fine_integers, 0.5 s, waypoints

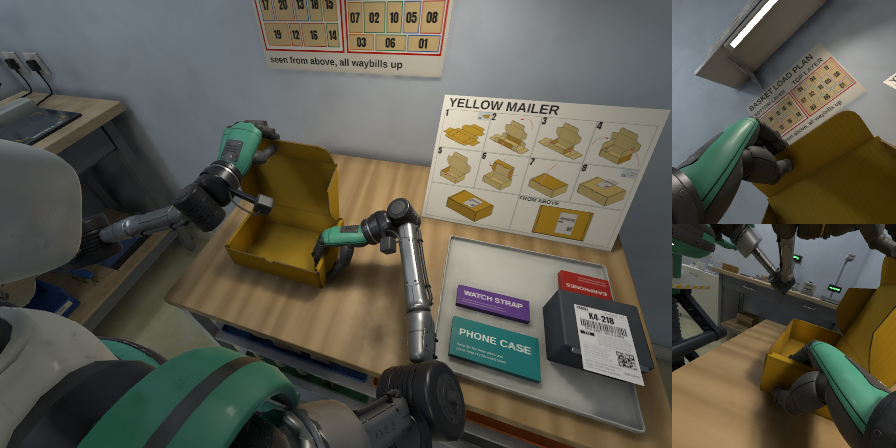R 445 -111 806, -43 30 -85, -2 94 35, 4, tips 18 33 123, 22 54 125, 4 51 126, -12 49 122, -28 74 109. L 566 20 1046, 83 2 -55, -55 0 -83, 0, tips 15 -40 124, 21 -53 125, 4 -53 125, -12 -56 122, -28 -63 109. Base. Camera 102 -326 1392, 61 30 -73, 35 -93 -9
44503,-11150,80639,1370,-26636,-4693,372,1839,3340,12349,2188,5361,12534,390,5063,12563,-1226,4903,12219,-2766,7355,10937,56583,2009,104648,-16293,16086,-8503,0,1514,-3961,12448,2140,-5279,12453,413,-5319,12507,-1207,-5570,12161,-2783,-6261,10917,0,0,0

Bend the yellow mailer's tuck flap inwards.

44249,-11116,79359,1134,-26187,-4645,0,1683,4942,11843,2067,4451,12099,446,4433,12249,-1171,4595,12079,-2723,7343,10935,54919,2093,103956,-13857,13497,-10702,0,2185,-8356,9735,1911,-3194,11333,476,-4178,11839,-1146,-4916,11865,-2682,-5868,10838,-5,6,4
